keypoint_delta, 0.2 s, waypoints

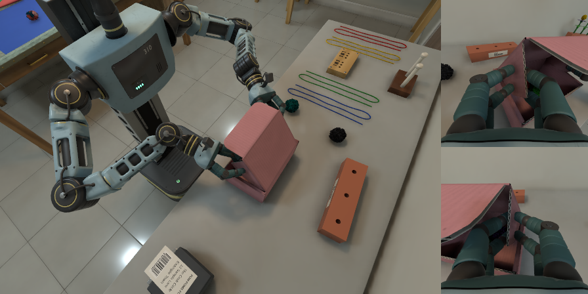R 14 562 257, 87 31 -38, -41 7 -91, 0, tips 19 -8 131, 19 6 130, -19 5 131, -19 -9 131. L 132 561 417, 37 27 -89, -89 -16 -42, 0, tips 19 8 131, 19 -7 130, -19 -7 130, -19 8 131. Base. Camera 688, -6 86 51, 100 7 0

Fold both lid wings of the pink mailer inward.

R498508501504493502500492494t500510496i500491496m500489495r500513494 L500507502498495498499495498t500489495i500507498m500509497r500487493 B500500500
